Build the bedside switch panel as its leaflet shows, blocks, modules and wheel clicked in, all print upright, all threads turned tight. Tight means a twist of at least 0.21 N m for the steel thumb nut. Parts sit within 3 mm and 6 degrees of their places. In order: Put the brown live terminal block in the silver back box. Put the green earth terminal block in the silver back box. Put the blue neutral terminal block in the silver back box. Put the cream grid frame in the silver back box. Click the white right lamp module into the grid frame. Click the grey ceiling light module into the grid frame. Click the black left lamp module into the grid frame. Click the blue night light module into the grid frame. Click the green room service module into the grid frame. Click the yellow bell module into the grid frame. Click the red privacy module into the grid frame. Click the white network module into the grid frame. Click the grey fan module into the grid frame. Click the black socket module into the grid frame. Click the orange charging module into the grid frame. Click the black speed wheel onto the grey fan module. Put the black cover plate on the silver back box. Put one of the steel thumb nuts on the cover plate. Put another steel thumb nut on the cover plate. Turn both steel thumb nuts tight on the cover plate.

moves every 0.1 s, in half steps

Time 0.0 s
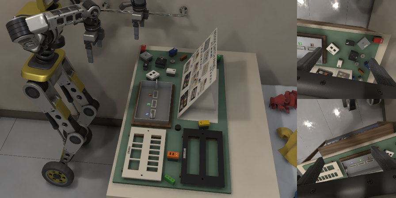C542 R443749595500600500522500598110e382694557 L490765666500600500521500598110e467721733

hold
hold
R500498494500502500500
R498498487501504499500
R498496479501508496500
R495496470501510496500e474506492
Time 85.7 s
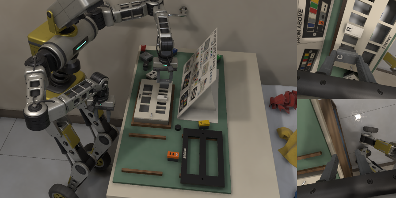C542 R453799543500600500401500511040e403741491 L520799607500600501400500505047e510735677

L490520470497514500500
L497516492
L500510500500500500500
hold
hold
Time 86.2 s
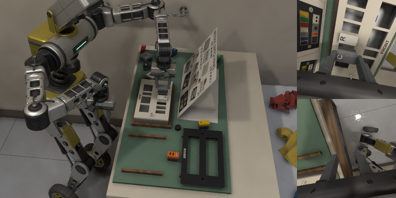C542 R453799543500600500401500511040e403741491 L519802603500600500401500511047e510737674

L501506501
L503514500
L503518500
L501516499
L500514500
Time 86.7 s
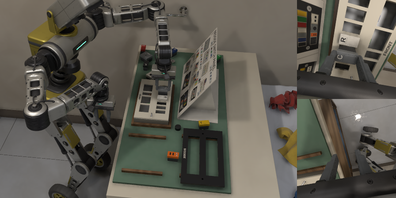C542 R453799543500600500401500511040e403741491 L520806603500600500401500511047e511738673

L500512500
L500510500
L500508500
hold
hold
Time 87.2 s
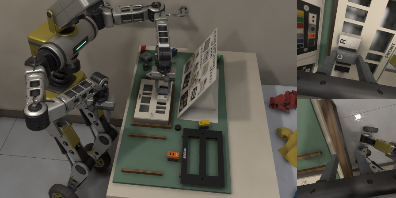C542 R453799543500600500401500511040e403741491 L520808603500600500401500511047e511739673

hold
L500514500
L500526500
L499532501
L501532501
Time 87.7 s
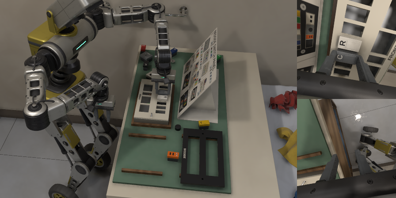C542 R452799543500600500401500511040e403741491 L520811603501600500401501511047e511741673

L500538503
L499536501
L499536501
L499534501
L499524501
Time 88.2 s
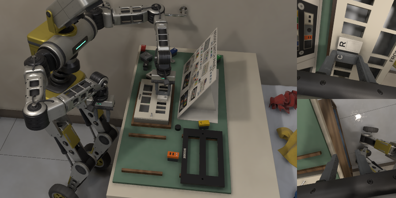C542 R452799544500600500401500511040e403741491 L520813603501600500401501511047e511742672

L499512501
L499502501
L499496501e500490497
L499494501
hold
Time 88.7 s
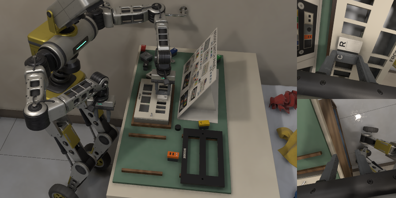C542 R453799543500600500401500511040e403741491 L519812603500600500401500511047e511741673

hold
L501500499
L501502499500500500510
L500502500
hold
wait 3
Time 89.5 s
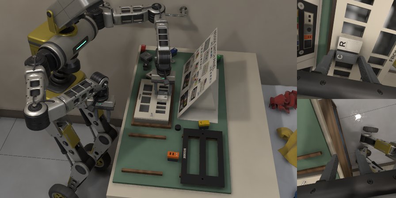C542 R453799543500600500401500511040e403741491 L520812603500600500401500511057e511741672

L499478504
L495456517500500500481
L485458553503502500500
L474474587507502499500
L469486606510502498500
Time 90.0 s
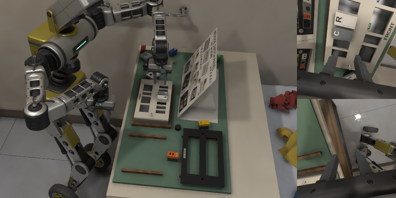C542 R453799543500600500401500511040e403741491 L515804617501600504401501512038e509737683

L467494611513504498500
L466498612514504500500
L467500614516504498500
L466502615516504498500
L466502615516504498500
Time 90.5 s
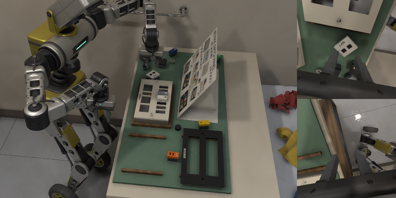C542 R453799543500600500401500511040e403741491 L506804648503599516401501516038e497738708

L466506612514504500500
L470510605513504498500
L476518585510502498500
L482524558
L492522528
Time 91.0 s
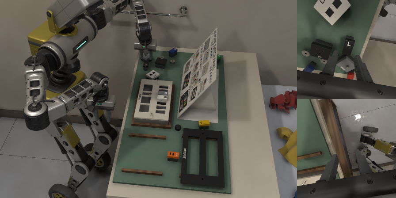C542 R453799543500600500401500511040e403741491 L499808670505597523402500518038e478744726

L497518509
hold
hold
hold
hold
L501520499501502501500
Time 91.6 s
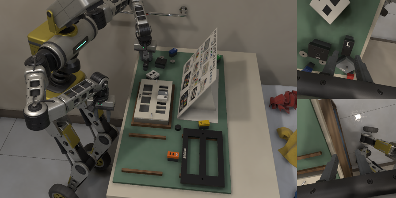C542 R453799543500600500401500511040e403741491 L499810671505597524402500518038e477745726

L500540497
L499538499
L500528500
L500514500
L500504500
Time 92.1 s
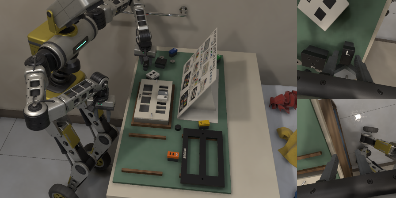C542 R453799543500600500401500511040e403741491 L499818671504597524402499519038e479746725

hold
L500500500500500500462
hold
hold
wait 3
L500474500
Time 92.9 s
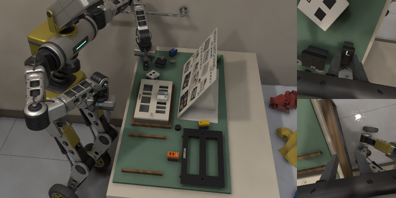C542 R453799543500600500401500511040e403741491 L499818671504597524402499519025e479746725

L501446496499496499500
L508426477496478499500
L516420457494456497500
L525438440493442499500e550470457
L529462430493434499500e559468446
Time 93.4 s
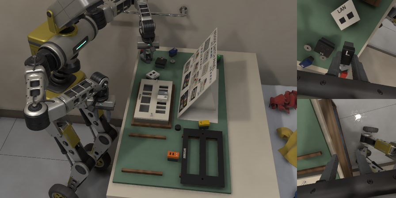C542 R453799543500600500401500511040e403741491 L502800662499598520401501490025e485741721

L530478429493430499500e552468447
L529488430494428500500e546478447
L527496432496428501500e542484446
L526500433499430501500
L527500432500430503500
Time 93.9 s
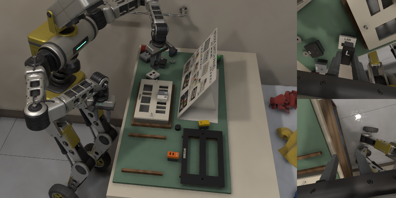C542 R453799543500600500401500511040e403741491 L510797643487598512429500429025e498735705

L530502429501430504500
L533504423503432506500
L533506418503436506500
L529512428503450506500
L523518445503468503500
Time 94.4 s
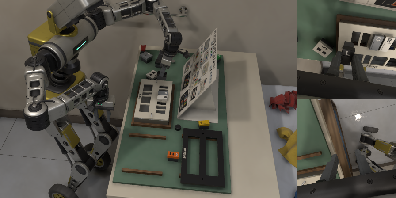C542 R453799543500600500401500511040e403741491 L518798624477597504479500402025e507735687

L514520472501486501500
L504516493500496500500
hold
L499502501
hold
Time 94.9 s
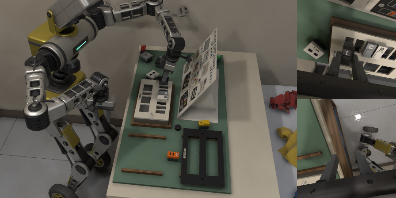C542 R453799543500600500401500511040e403741491 L521802618476597503489500401025e508736683

hold
L501508499
L503516497
L501520499e501502496
L500518500
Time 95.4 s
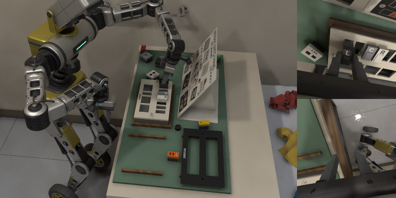C542 R453799543500600500401500511040e403741491 L521805618476597503489500401025e509737682

L500512500499500499500
L500512500
L500510500
L500508500
L500504500
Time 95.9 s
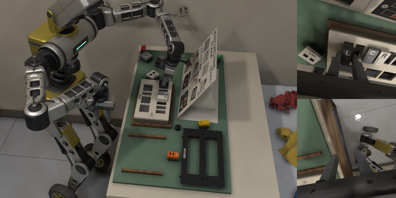C542 R453799543500600500401500511040e403741491 L521808618476597503489500401025e509738682

L500502500
hold
hold
L500512500
L500524500
L500532500
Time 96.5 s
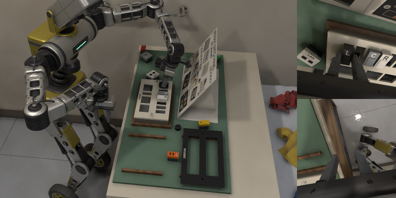C542 R453799543500600500401500511040e403741491 L521810618476597503489500401025e509739682

L500534500
L500540500
L500538500
L499538501500500500500
L499536501
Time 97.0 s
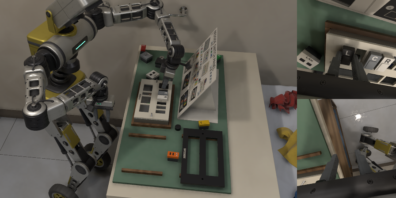C542 R452799544500600500401500511040e403741491 L521812618476597502489500401025e509740681

L499524501
L499512501
L500504500
L500498500
L500496500
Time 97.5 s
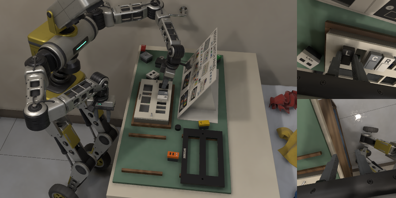C542 R453799543500600500401500511040e403741491 L521812618476597503489500401025e509740682

hold
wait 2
L500500500
L500502500499500501510
hold
L500500500500500500500
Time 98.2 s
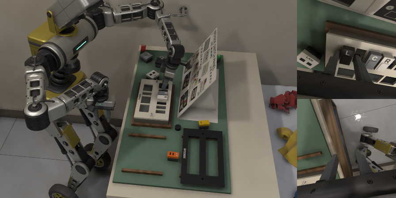C542 R453799543500600500401500511040e403741491 L521812618476597502489500401035e509740682

hold
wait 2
L500478506
L502456518500502500525
L511460555500508500500
L518476590500516500500e475488568
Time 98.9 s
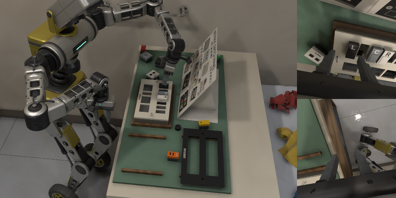C542 R453799543500600500401500511040e403741491 L522805624476597503486500401060e507738687

L521488610499522499500e466492581
L523494614500526497500
L523498617501530499500
L523500617501532499500
L523500617503534500500
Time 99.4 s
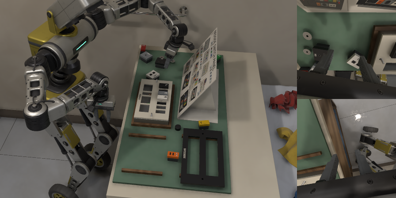C542 R453799543500600500401500511040e403741491 L528803656479597508461500408060e496739708

L524500616501534501500
L524500616501534501500
L524502616503532500500
L523504614503528500500
L521510607501522501500
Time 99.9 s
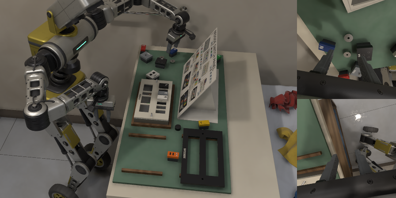C542 R453799543500600500401500511040e403741491 L534804688482597516436500424060e485742720

L515518585501516501500
L512524559500510500500
L506524531
L501518507
L501510499
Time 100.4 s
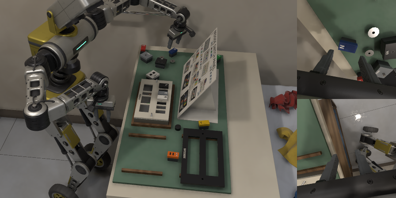C542 R453799543500600500401500511040e403741491 L536809702483597517430500429060e481744723

hold
hold
hold
L500518497500502500500
L500538497
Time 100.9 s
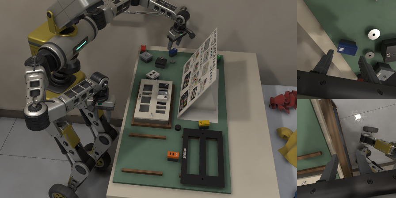C542 R453799543500600500401500511040e403741491 L536811702483597517429500429060e482744723

L500538497
L499528499
L499516501
hold
hold
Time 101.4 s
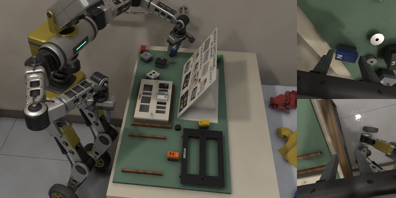C542 R453799543500600500401500511040e403741491 L536818701483597517429500430060e483745722

L500498500500500500460
L500500500500500500460
L500500500500500500460
L500500500500500500490
L500500500500500500490
L500500500500500500490e501494499
Le501494499
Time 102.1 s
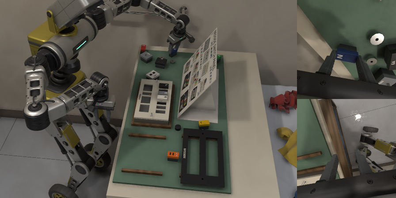C542 R453799543500600500401500511040e403741491 L536817702483597517429500430047e483745722

hold
hold
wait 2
L501472499
L500444494500502500500
L494424475500508500500
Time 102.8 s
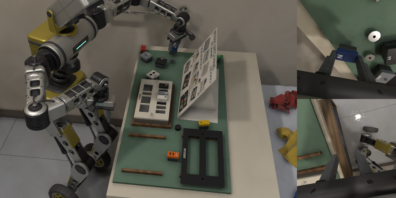C542 R453799543500600500401500511040e403741491 L537813701483597517429500430047e482744723

L489416448500514500500
L485434421500522500500
L480460397497528500500e529482473
L479480387497532500500e538478464
L479492384499536499500e543478456
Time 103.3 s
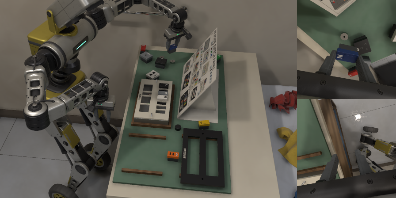C542 R453799543500600500401500511040e403741491 L532797678488597519415500448047e488739718

L477498383499538499500
L477500383499540501500
L477502383499540501500
L477502383500538500500
L476500384500536500500e544478409
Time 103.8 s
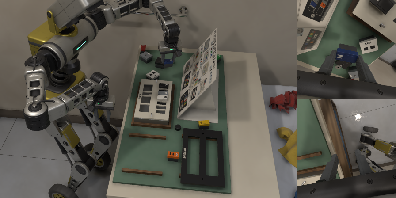C542 R453799543500600500401500511040e403741491 L526796645496597523401500483047e502735699

L479500384500534500500
L480502386500530500500
L479508390501526501500
L481514411503518500500
L487518437500510500500
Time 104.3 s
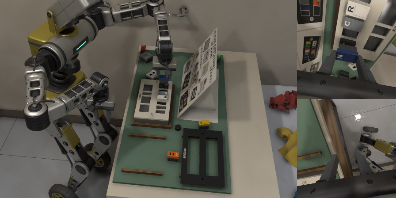C542 R453799543500600500401500511040e403741491 L521798615502597525400500509047e510733672

L494518469
L500516492
hold
hold
L499500501
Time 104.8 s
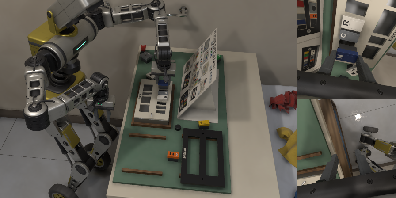C542 R453799543500600500401500511040e403741491 L520801611502597524401500511047e511734668

hold
L501502501
L503508500
L503516500
L503518500
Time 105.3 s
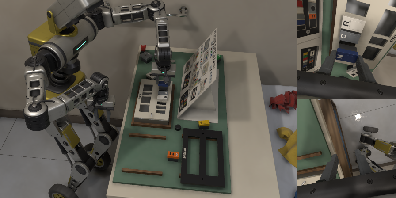C542 R453799543500600500401500511040e403741491 L520803611502597524401500511047e511735668

L503516500500500497500
L500514500
L499512499
L500510500
L500508500
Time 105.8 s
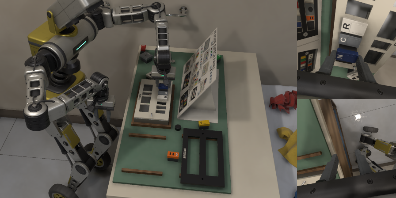C542 R453799543500600500401500511040e403741491 L520807611503597524401501511047e511737668

L500506500
hold
hold
hold
L501512501
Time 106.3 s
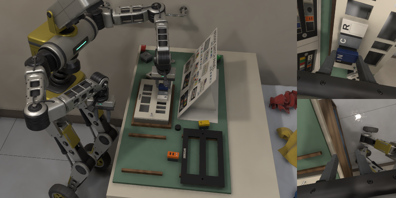C542 R453799543500600500401500511040e403741491 L520808611503597524401501511047e511737667

L501526501
L500534503
L500538503
L500542503
L500548503
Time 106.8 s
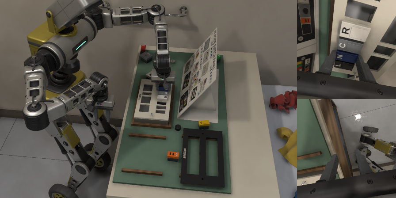C542 R452799543500600500401500511040e403741491 L521812611504597524401501511047e511740667

L500536503500500503500
hold
L500524503
L500512503
L499504501
